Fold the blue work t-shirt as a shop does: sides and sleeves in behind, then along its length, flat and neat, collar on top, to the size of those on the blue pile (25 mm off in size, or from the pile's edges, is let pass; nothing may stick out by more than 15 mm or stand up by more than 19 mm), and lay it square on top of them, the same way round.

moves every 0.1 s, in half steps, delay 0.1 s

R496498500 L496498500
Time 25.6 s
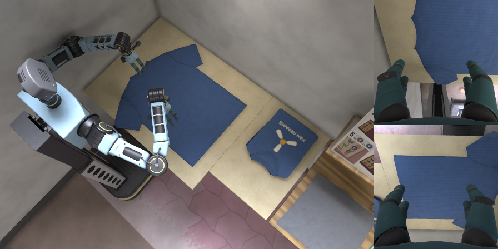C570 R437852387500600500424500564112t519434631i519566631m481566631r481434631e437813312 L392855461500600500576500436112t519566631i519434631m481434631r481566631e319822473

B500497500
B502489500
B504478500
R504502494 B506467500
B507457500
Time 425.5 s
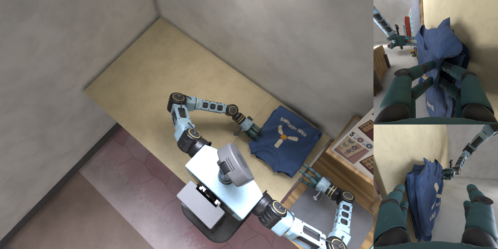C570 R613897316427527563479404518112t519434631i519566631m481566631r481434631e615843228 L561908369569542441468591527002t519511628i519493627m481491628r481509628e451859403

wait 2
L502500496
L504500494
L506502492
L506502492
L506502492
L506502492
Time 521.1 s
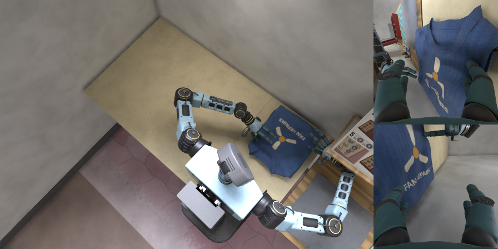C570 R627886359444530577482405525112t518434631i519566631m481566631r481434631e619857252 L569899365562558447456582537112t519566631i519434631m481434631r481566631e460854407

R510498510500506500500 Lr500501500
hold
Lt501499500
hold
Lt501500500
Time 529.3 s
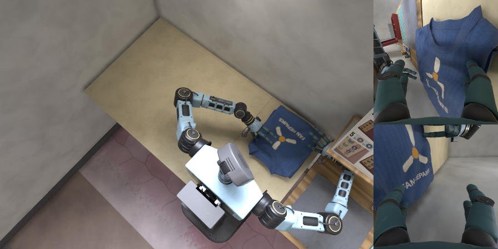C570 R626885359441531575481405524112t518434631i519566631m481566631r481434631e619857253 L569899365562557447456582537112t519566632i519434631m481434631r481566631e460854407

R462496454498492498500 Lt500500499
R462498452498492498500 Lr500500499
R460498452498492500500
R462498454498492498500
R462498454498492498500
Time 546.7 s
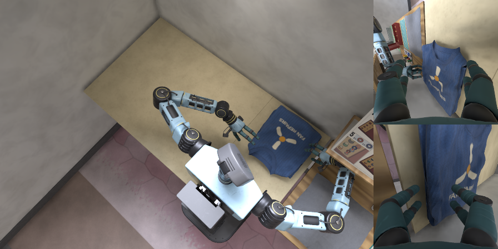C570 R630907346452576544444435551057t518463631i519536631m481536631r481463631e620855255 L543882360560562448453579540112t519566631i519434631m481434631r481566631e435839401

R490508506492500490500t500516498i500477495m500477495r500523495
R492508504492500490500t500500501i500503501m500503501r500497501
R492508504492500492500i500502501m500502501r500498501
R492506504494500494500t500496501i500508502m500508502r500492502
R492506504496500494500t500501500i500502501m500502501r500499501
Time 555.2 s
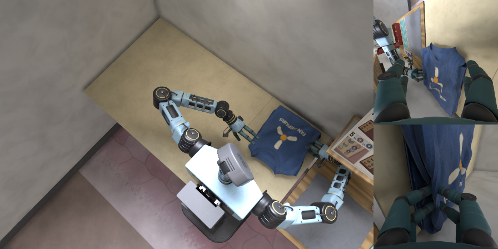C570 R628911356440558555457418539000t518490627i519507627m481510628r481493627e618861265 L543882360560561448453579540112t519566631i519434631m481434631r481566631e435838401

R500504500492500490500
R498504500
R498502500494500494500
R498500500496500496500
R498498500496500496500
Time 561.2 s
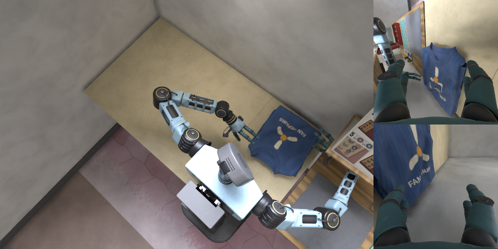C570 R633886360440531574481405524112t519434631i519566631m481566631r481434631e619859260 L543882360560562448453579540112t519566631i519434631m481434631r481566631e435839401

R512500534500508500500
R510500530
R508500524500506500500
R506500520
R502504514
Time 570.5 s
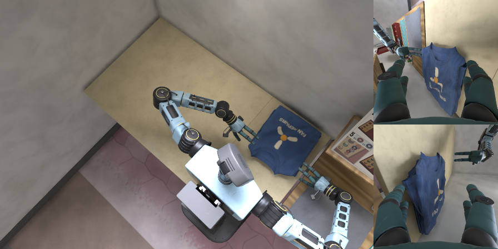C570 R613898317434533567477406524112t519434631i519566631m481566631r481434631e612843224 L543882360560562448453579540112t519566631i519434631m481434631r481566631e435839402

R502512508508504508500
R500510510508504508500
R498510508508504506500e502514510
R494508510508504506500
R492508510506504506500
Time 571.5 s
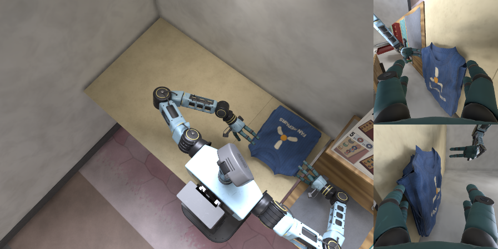C570 R611901321434523572485403517112t519434631i519566631m481566631r481434631e612850226 L543882360560562448453579540112t519566631i519434631m481434631r481566631e435838402

R484498510
R486498510
R486498510
R486498510
R486498510
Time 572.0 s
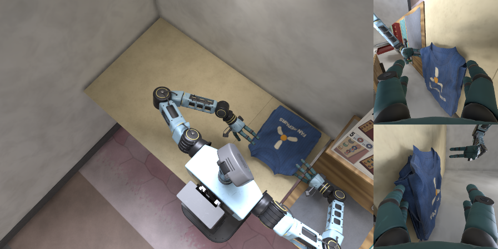C570 R609901324434523572485403517112t519434631i519566631m481566631r481434631e612850227 L543882360560562448453579540112t519566631i519434631m481434631r481566631e435838402

R484500510
R484500510
R484500510
R486498510
R486498510
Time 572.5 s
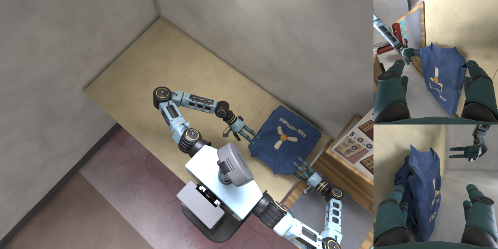C570 R606901326434523572485403517112t519434631i519566631m481566631r481434631e612851227 L543882360560562448453579540112t519566631i519434631m481434631r481566631e435838402

R484496510
R484496510e494514500
R484496510
R486496510502500500500
R486496510
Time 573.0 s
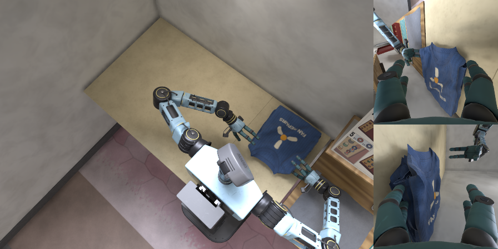C570 R604901328434523572485403517112t519434631i519566631m481566631r481434631e611852227 L543882360560562448453579540112t519566631i519434631m481434631r481566631e435838402

hold
Rr500501500
hold
R496500500
Rt500501501
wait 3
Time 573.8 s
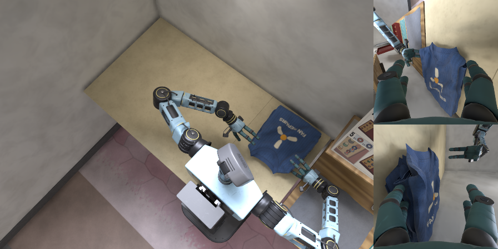C570 R602900329434522572485403516112t519434631i519566631m481566631r481434631e611853227 L543882360560562448453579540112t519566631i519434631m481434631r481566631e435838402

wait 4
R498496500e496508498
R500494498t500500499e494510496
R500494498e494510496
R502494496e494506496
R504494496e496506498
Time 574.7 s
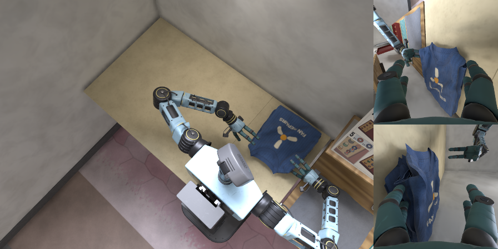C570 R603900329434522572485403516112t519434631i519566631m481566631r481434631e610854227 L543882360560562448453579540112t519566631i519434631m481434631r481566631e435839402

R506494494e496504496
R506494492e496504496
R508496490e494504494
R510496488e494506496
R512496486498500500500e496504496
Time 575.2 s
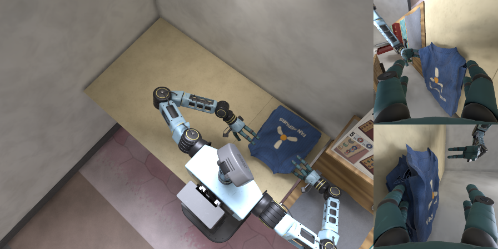C570 R604899328434522572485403516112t519434631i519566631m481566631r481434631e609855226 L543882360560562448453579540112t519566631i519434631m481434631r481566631e435839402

R516496484498498498500e496502496
R518496482e498500496
R518498480498498498500e498498496
R518498480498498498500
R516498480498498496500
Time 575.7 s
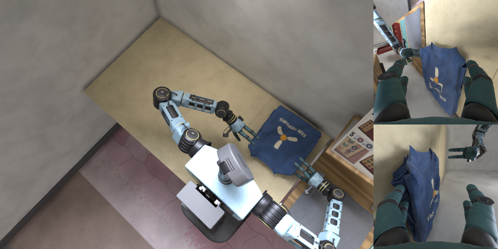C570 R608898324434524571484403518112t519434631i519566631m481566631r481434631e609855225 L543882360560562448453579540112t519566631i519434631m481434631r481566631e435839402

R516496482496498496500
R512494484496498496500
R510492484496498496500
R506492484494496494500
R504490484492496492500
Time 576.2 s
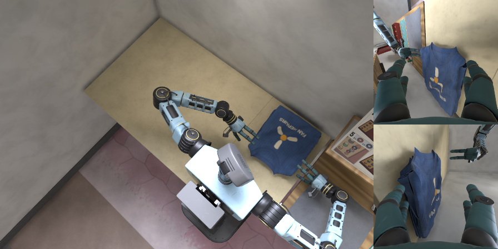C570 R611898321433527570481404520112t519434631i519566631m481566631r481434631e609852224 L543882360560562448453579540112t519566631i519434631m481434631r481566631e435839402

R500488484492496492500
R498486482490496490500
R496484482490494490500
R494482482490494488500
R492482482488492488500
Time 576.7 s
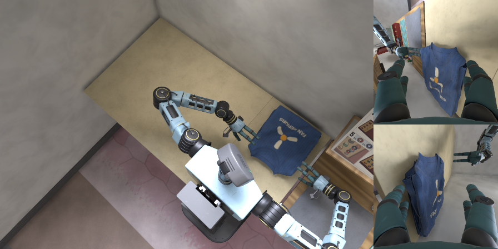C570 R611896318433536566475407525112t519434631i519566631m481566631r481434631e610847222 L543882360560562448453579540112t519566631i519434631m481434631r481566631e435839402

R492482482488494488500
R492486486
R494492492496496494500
hold
hold
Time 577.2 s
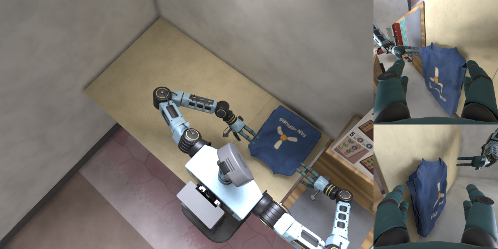C570 R610893315434544561468410530112t519434631i519566631m481566631r481434631e611839221 L543882360560561448453579540112t519566631i519434631m481434631r481566631e435839402

R498498498500500500500
hold
hold
hold
R500504504502500502500
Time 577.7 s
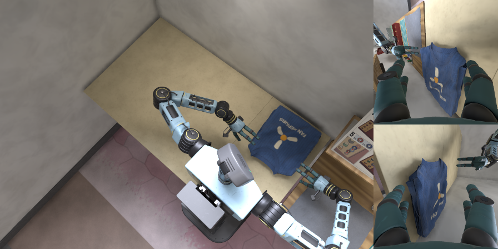C570 R610893315434544561468410529112t519434631i519566631m481566631r481434631e611839221 L543882360560562448453579540112t519566631i519434631m481434631r481566631e435839402

R502506510504502504500
R502510514506502506500
R502510514508502508500
R500510514508502508500
R500510514506502508500
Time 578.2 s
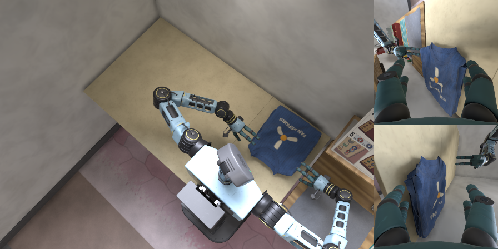C570 R610895317433539563471408527112t519434631i519566631m481566631r481434631e610844222 L543882360560562448453579540112t519566631i519434631m481434631r481566631e435839402

R498510516506502506500
R496508516506502506500
R496508516506502504500
R494506514504502504500
R492506514504502504500
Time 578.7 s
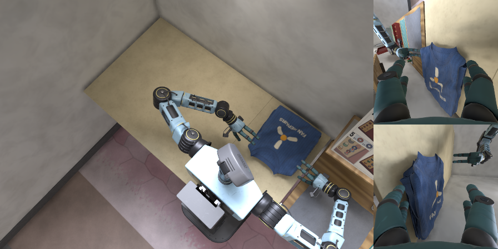C570 R610896320432534565476406523112t519434631i519566631m481566631r481434631e610850224 L543882360560562448453579540112t519566631i519434631m481434631r481566631e435839402

R490506514504504504500
R488506514
R486504514
R484502514502502502500
R484502516502502502500
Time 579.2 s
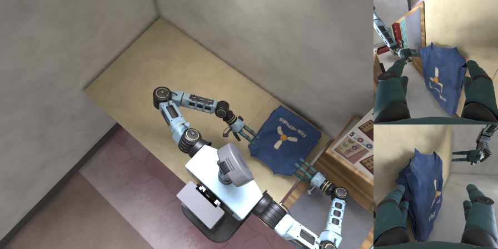C570 R609898323432531567478405522112t519434631i519566631m481566631r481434631e609853225 L543882360560562448453579540112t519566631i519434631m481434631r481566631e435839402

R482502516502504502500
R482504514
R484506512
R486508510
R488510508
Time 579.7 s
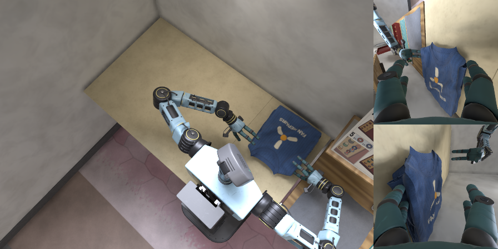C570 R606899326433529568479404521112t519434631i519566631m481566631r481434631e609855225 L543882360560562448453579540112t519566631i519434631m481434631r481566631e435839402

R488512508
R488510508
R488506508
R486502508
R484500510r500499500
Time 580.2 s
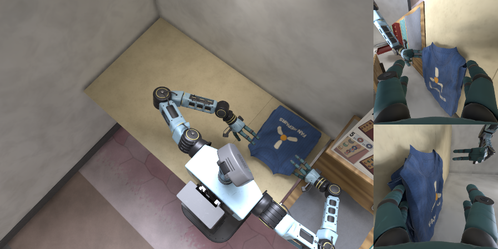C570 R604901328433530568479404521112t519434631i519566631m481566631r481434631e608857226 L543882360560562448453579540112t519566631i519434631m481434631r481566631e435839402

R484500512
R484500512t500500501
R486500510
Rt500500501
hold
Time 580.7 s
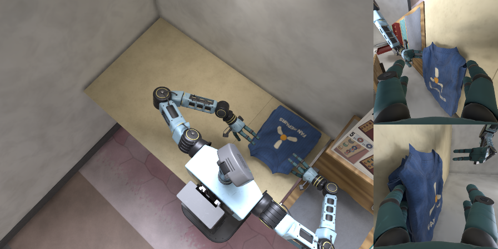C570 R601901330433530568479405521112t519434631i519566631m481566631r481433631e608859227 L543882360560562448453579540112t519566631i519434631m481434631r481566631e435839402

Rr500501500
hold
hold
hold
hold
Rt500500499
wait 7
Rr500499500
Rt500500501
hold
hold
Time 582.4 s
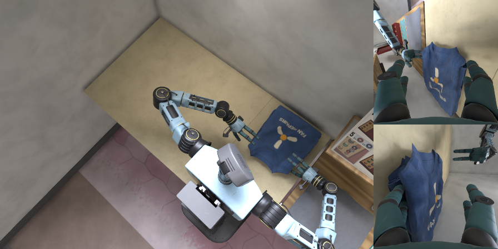C570 R601901330433530568479405521112t519434631i519566631m481566631r481434631e608859227 L543882360560562448453579540112t519566631i519434631m481434631r481566631e435839402

Rt500501500
hold
Rr500501500
hold
Rt500502501i500497501m500497501r500504501
R494502502498500498500t500517505i500473506m500473506r500527506
R492504504496500494500t500533505i500450503m500450503r500550503
R492506506494500492500t500540502i500439496m500439496r500561496
R492506506492500492500t500532498i500451490m500451490r500549490
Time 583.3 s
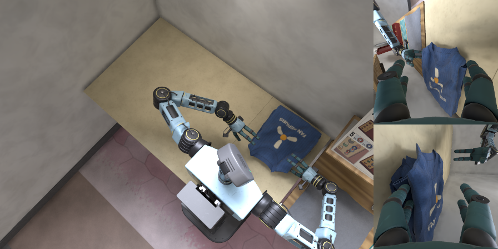C570 R601901331434531568478405522083t519448635i519547636m481546636r481453636e608859227 L543882360560562448453579540112t519566631i519434631m481434631r481566631e435839402

R492508506492500492500t500529490i500460477m500460477r500540477
R492508504490500490500t500522489i500473477m500474477r500527477
R492508504490500490500t500502496i500500494m500493491r500508491
R494508502490500490500t500501499i500511503m500502498r500499498
R494508502492500490500t500484502i500532508m500524504r500477504
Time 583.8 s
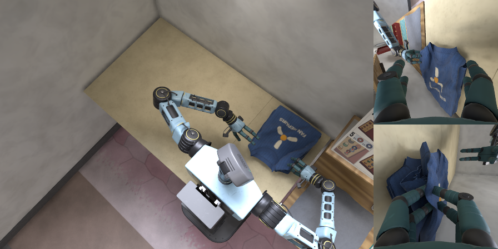C570 R599903332436539566473408528001t519483629i519500623m481509627r481491628e609858228 L543882360560562448453579540112t519566631i519434631m481434631r481566631e435839402

R496508502492500490500t500489502i500528508m500520504r500480504e508490504
R496510502492500492500t500479501i500532504m500530503r500470503
R496508500490500492500t500496500i500510501m500509501r500491501
R498510500490500492500t500488500i500515500m500515500r500485500
R498508500492500490500t500494500i500506500m500506500r500493500
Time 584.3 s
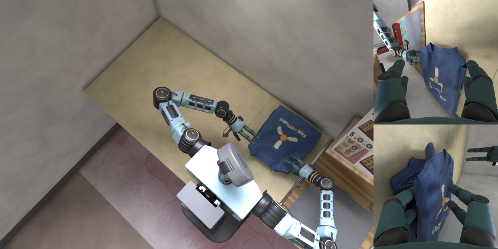C570 R599905332438547563467412533053t519465631i519534631m481534631r481466631e610856228 L543882360560562448453579540112t519566631i519434631m481434631r481566631e435839402

R498510500492500490500t500494500m500505500r500492500
R498508498492500490500t500501500i500499500m500499500r500499500
R498508498490500492500t500508499i500487499m500487499r500512499
R500508498490500492500t500519497i500471494m500471494r500529494
R500510500490500490500t500530491i500455483m500455483r500545483
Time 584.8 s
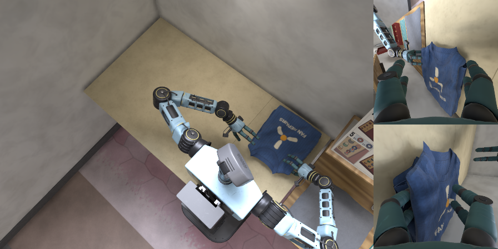C570 R599907332441554560462416538058t519464631i519537631m481537631r481464631e611855229 L543882360560561448453579540112t519566631i519434631m481434631r481566631e435839402

R498508500490500490500t500532488i500456478m500455478r500544478
R498508500490500488500t500522492i500473487m500473487r500527487
R498506498490500488500t500511497i500488495m500483493r500516493
R498506498488500488500t500503501i500498501m500493499r500506499
R498506498488500488500t500493504i500512506m500508504r500491504
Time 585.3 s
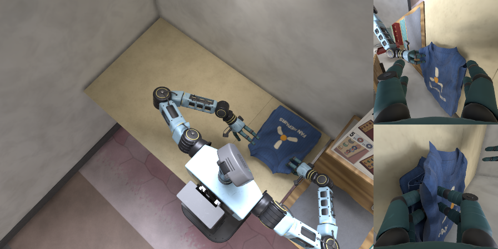C570 R599909332445562556456422544001t519488626i519505623m481509625r481492625e612855230 L543882360560562448453579540112t519566631i519434631m481434631r481566631e435839402

R498506498486500488500t500486504i500521507m500517505r500483505
R498506500486500486500t500488504i500521507r500483505
R498506500486500486500i500513504m500511503r500488503
R498506500486500484500t500498501i500503501m500503501r500496501
R500506498484500484500t500501500i500496500m500497500r500502500
